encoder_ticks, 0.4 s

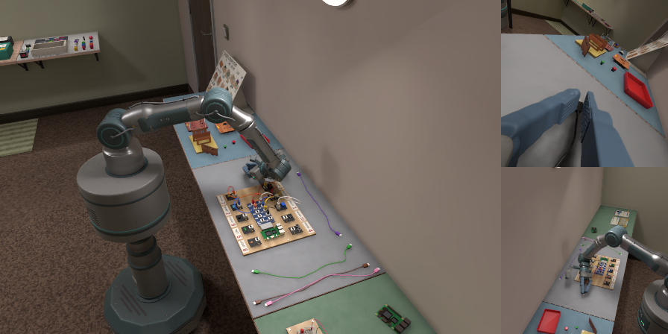R joints 44 71 77 45 85 10, 507 -223 36, 10 89 -44, 97 0 23, 9. Torso joints 221. Base. Camera -439 -1294 1063, 54 60 -58, 73 -68 -3
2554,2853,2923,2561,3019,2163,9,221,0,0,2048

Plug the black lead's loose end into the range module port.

2576,2789,2916,2522,3053,2161,7,221,0,0,2048
